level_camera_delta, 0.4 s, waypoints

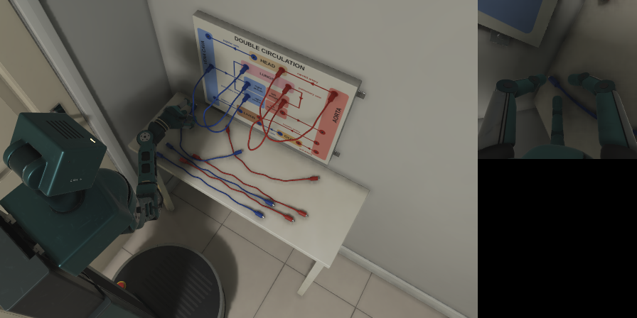R -224 1220 923, 48 57 66, -34 82 -46, 42, tips 0 -30 152, 25 15 152, -25 15 152. Base. Camera 1262, -2 87 50, 100 2 0

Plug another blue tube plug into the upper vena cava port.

R495502506500498500481t500510498i489494497m510494497 B500500500
